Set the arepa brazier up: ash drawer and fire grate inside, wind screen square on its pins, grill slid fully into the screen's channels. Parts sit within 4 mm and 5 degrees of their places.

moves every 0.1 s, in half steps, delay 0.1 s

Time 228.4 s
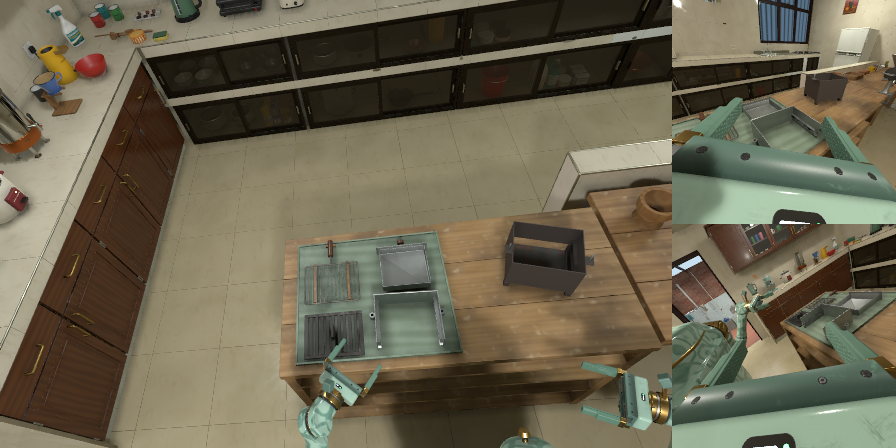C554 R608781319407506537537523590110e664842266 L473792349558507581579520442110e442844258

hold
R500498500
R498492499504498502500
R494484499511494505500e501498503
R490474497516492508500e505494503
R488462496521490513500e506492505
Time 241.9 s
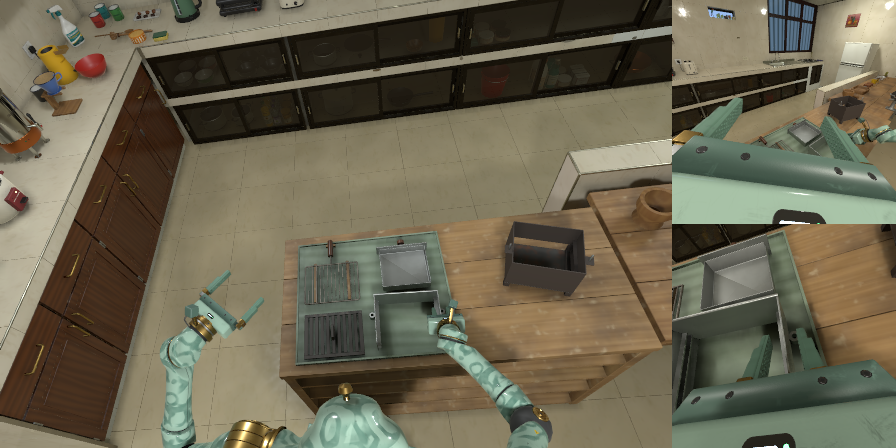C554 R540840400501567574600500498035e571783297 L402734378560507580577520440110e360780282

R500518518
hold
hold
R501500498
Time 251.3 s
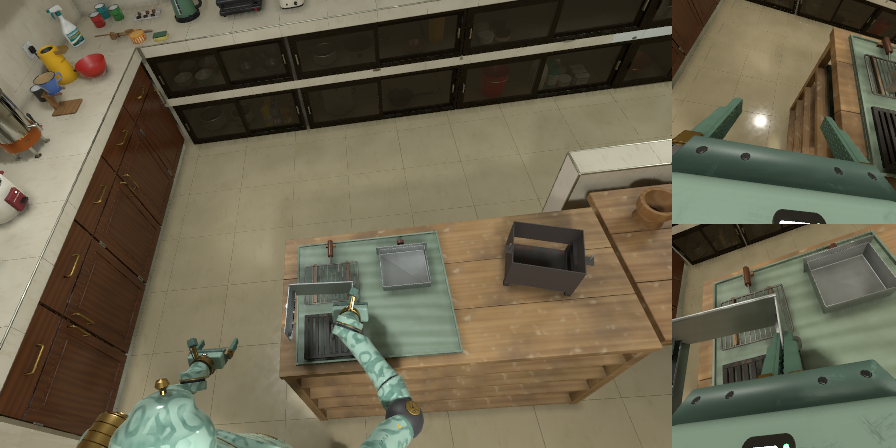C554 R467823406503567574600501495003e498778301 L347833378500564577600500500110e292789289

B495520470
B495523465
B495527460
B494530456
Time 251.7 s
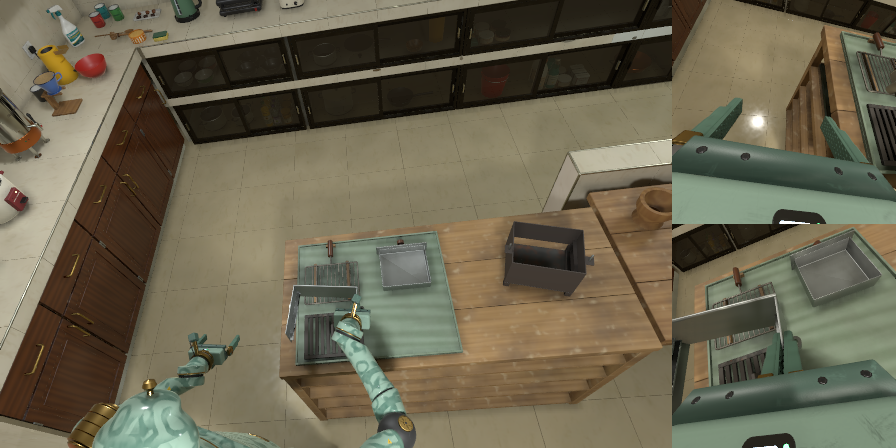C554 R471823399510567573599501486003e492778293 L349832383507564577600500491110e286789299

B493533452
B493536447
B493538443
B492539440
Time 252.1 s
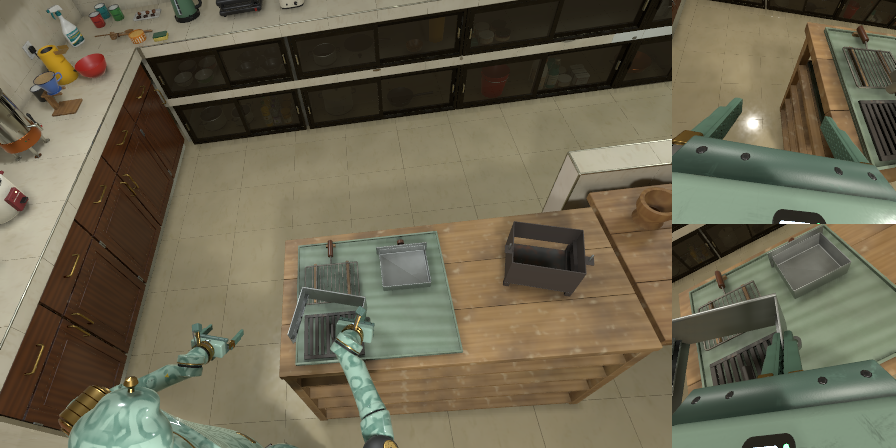C554 R476823387522567571595501470003e478778277 L353832391519564575597500475110e276789321

B492542437
B492544435
B491547431
B491547429
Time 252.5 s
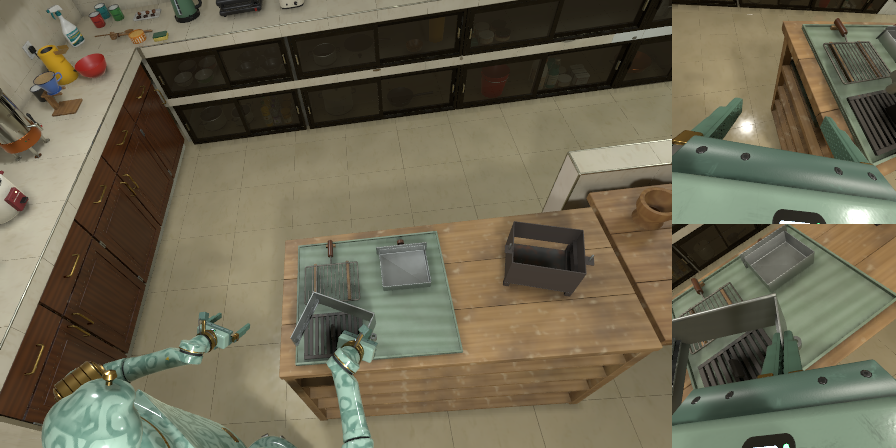C554 R479823374533567566589501455003e465778266 L359832398531564570591500459110e272789339

B492548428
L500500500499500502500 B492550427
B491551426
B491551425
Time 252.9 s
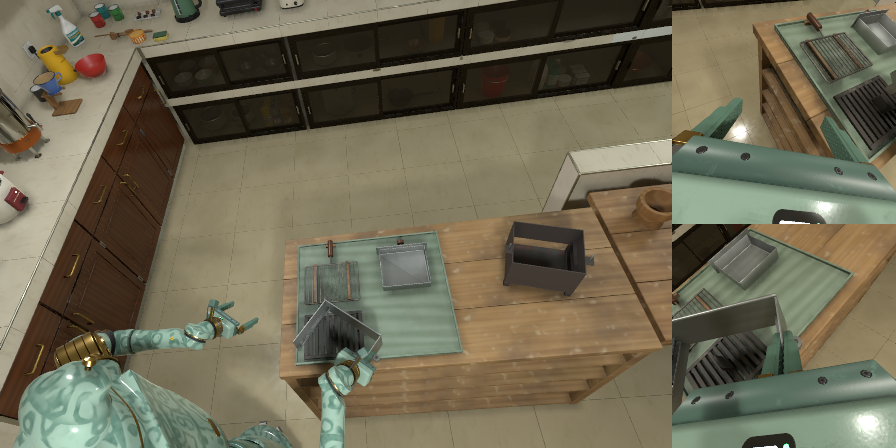C554 R480823356547567558577501437003e443778254 L368833406545564562580500441110e271789367

L498498499 B491551423
B491550425
B491551424
B491549427
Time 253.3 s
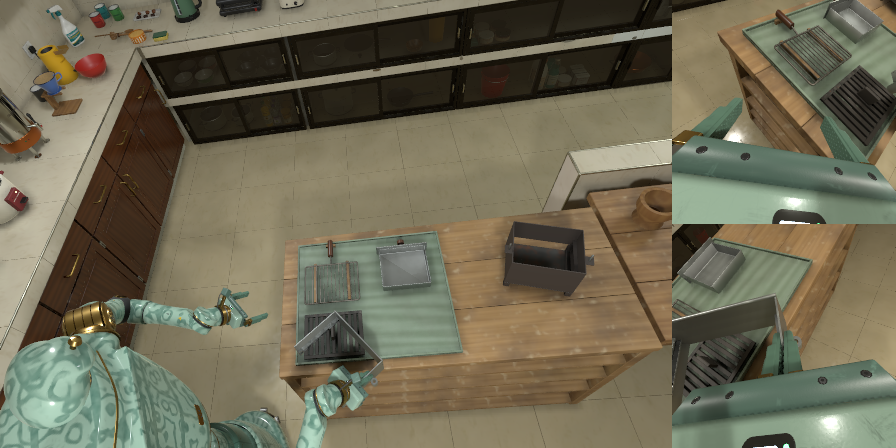C554 R477823338559567545561501421003e418778247 L379833412558564550565500424110e276789396

B491549427
B491548429
B492546432
B492544434
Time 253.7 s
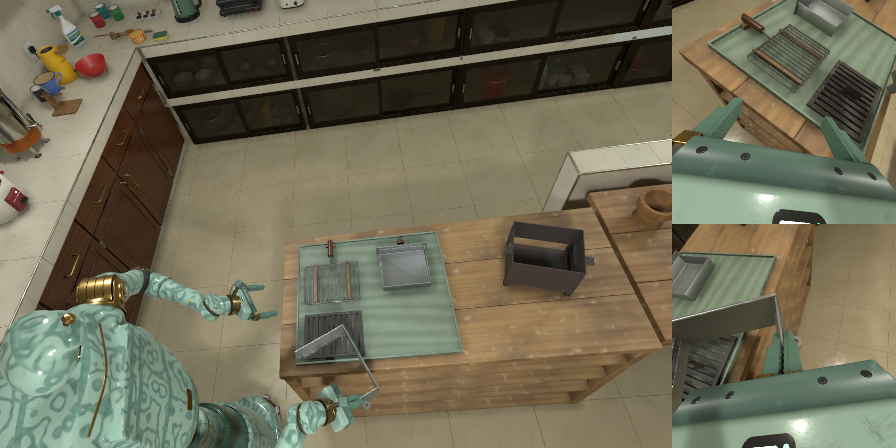C554 R470823322567567532542500409003e393778245 L390833415567564536547500412110e286789422

B492542437
B492541439
B493538443
B493535447
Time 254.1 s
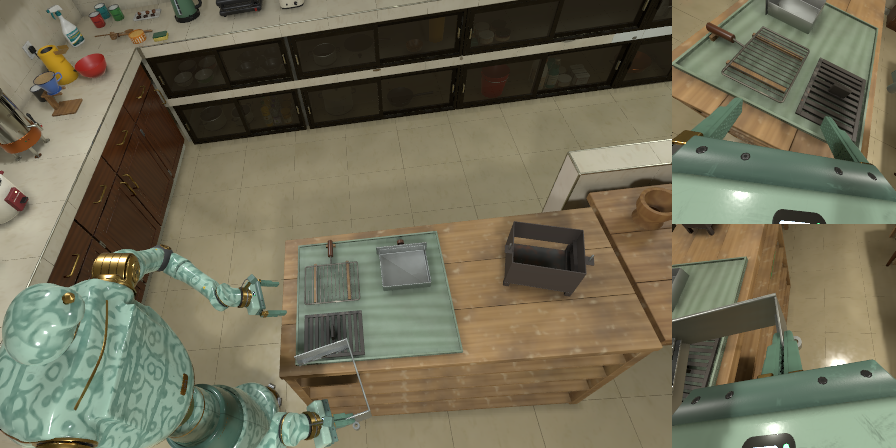C554 R462823308572567518524501403003e371778248 L401833415573564522529500404110e300789442

B493533451
B494530456
B495527460
B495524465
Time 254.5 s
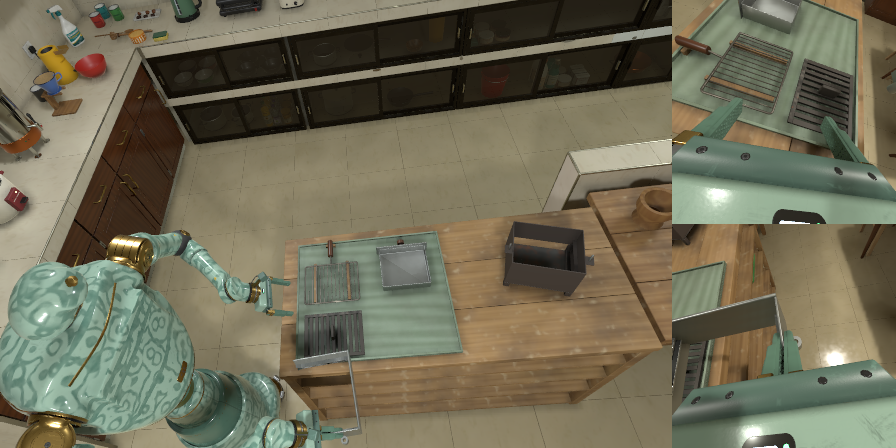C554 R453823299574567507509500400003e355778254 L409833414576564511514500401110e314789456

B495521469
B496517474
B497513479
B498510485
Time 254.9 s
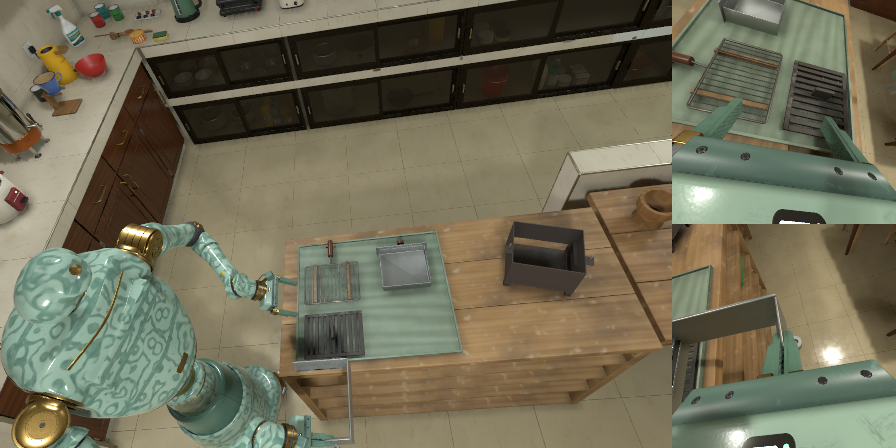C554 R447823295574567500500500400003e345778258 L414833413576564504505500400110e323789464

B498507490
hold
B500502499
B499504500
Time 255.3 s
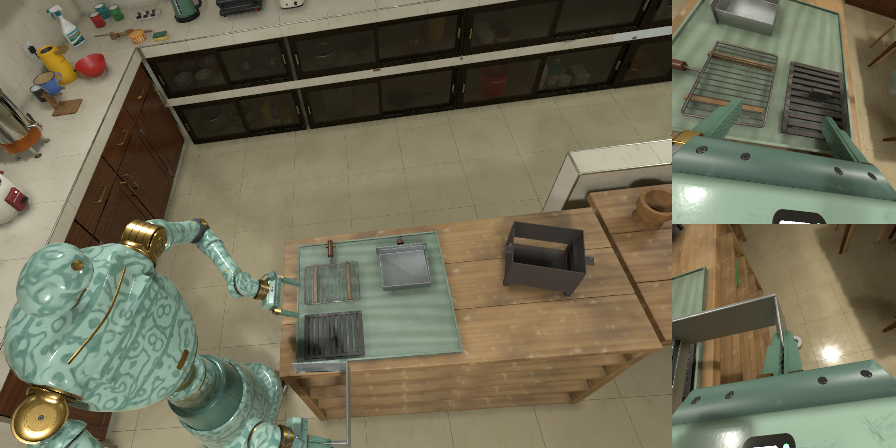C554 R445823293574567498497500400003e342778260 L416833413576565501502500400110e326789466

B498508500
B497512500
B496516500
B495519500
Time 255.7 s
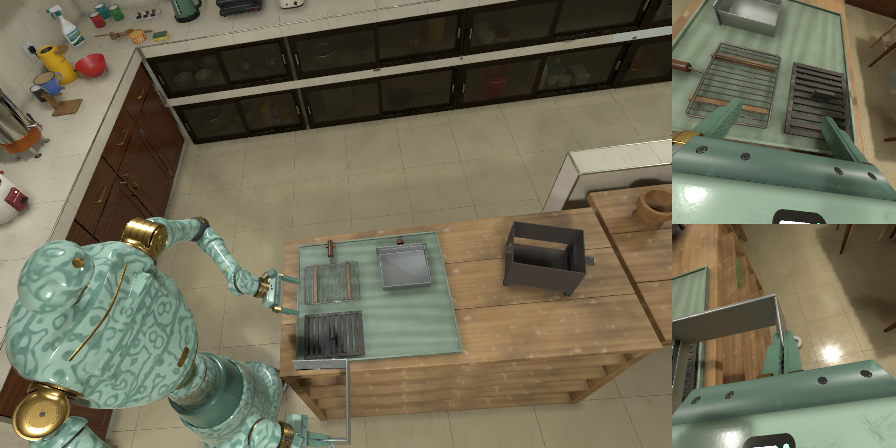C554 R445823296574567498497501400003e342777263 L416833416576564502502500400110e327789469

B494523500
B494526500
B493530500
B492532500
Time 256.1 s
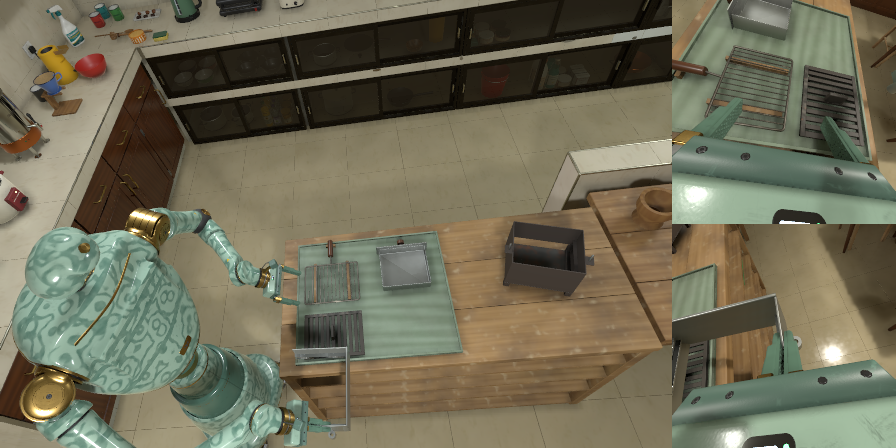C554 R445823306574567498497501400003e342778273 L416833425576564502502500400110e326789479

B491535499
B491537499
B490540500
B490542500
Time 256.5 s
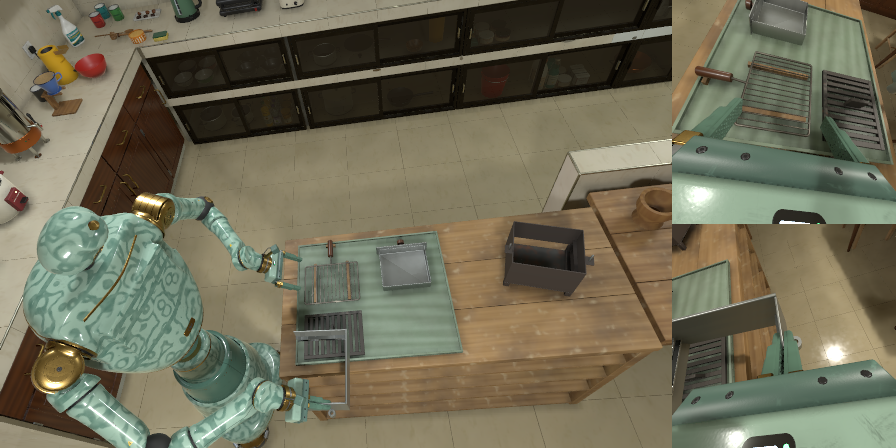C554 R445823321574567498496501400003e341778288 L416833441576564501502500400110e327789494

B489544500
B489546500
B488546500
B488548499
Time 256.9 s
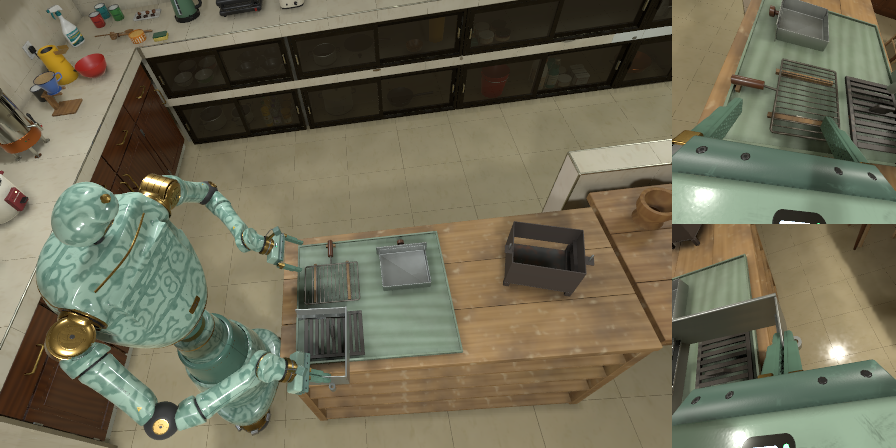C554 R445823341574567498496500400003e342778308 L416833460576564501502500400110e327789514

B488549499
B488549500
B488550500
B487551500
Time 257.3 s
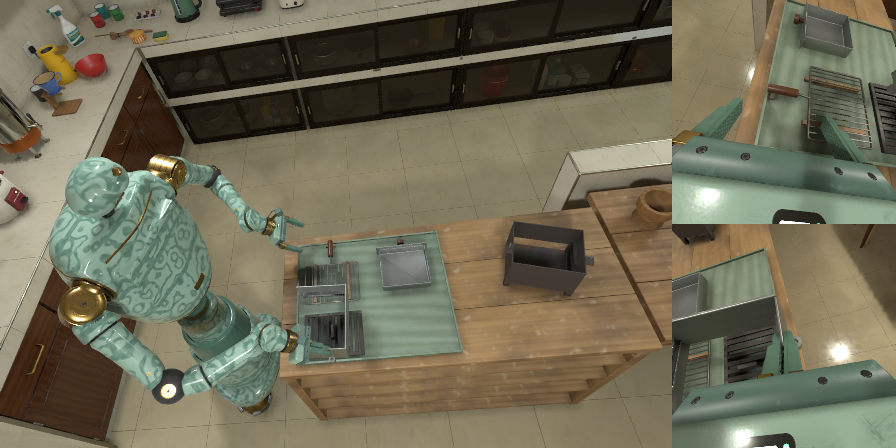C554 R445823362574567498496500400003e341778329 L416833482576564501501500400110e327789535

B488550500
B488549500
B488549499
B488547499
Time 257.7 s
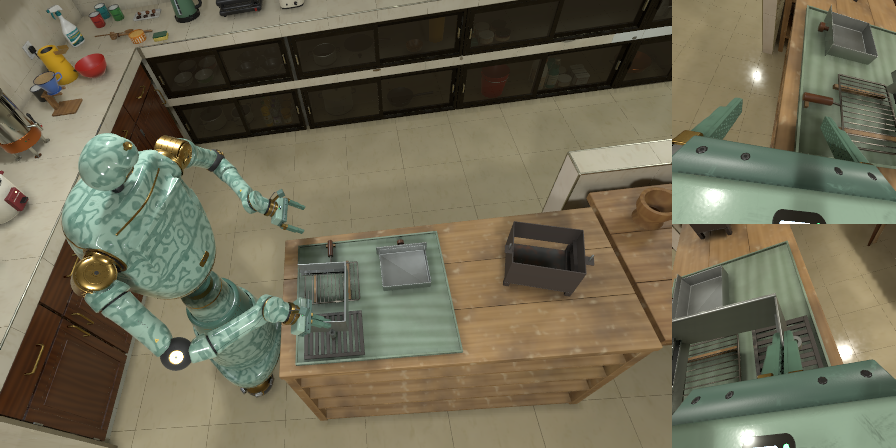C554 R445823384574567498496500400003e342778352 L416833504576564501501500400110e327789558

B489545500
B489544500
B489543500
B490541500
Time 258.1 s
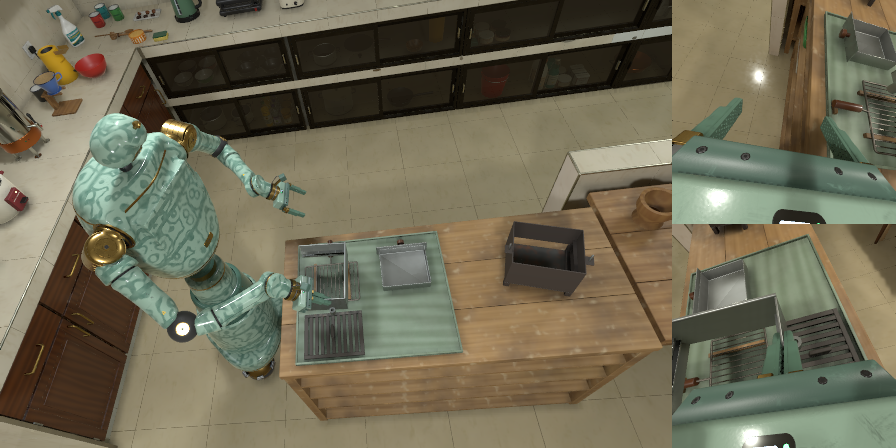C554 R445823404574567497496500400003e341778372 L416833524576564501501500400110e327789578

B491538500
B491535500
B492533500
B493529500
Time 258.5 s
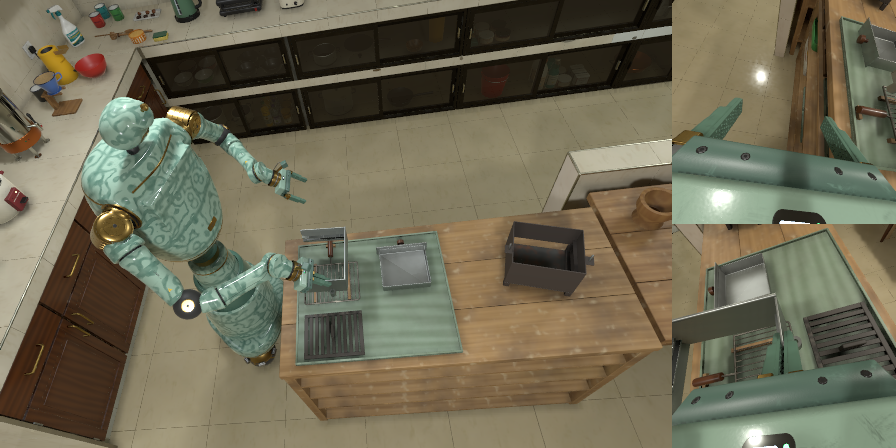C554 R445823422574567497496500400003e341778389 L417833542576565501501500400110e327789595

B494526499
B494523499
B495520500
B496516500
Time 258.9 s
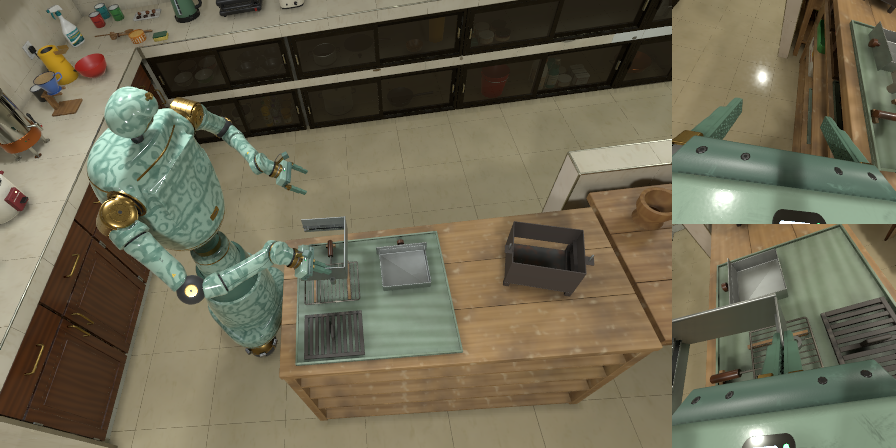C554 R445823433574567497496500400003e341778401 L417833553576564501501500400110e327789607

B497513500
B498509500
B499505500
hold
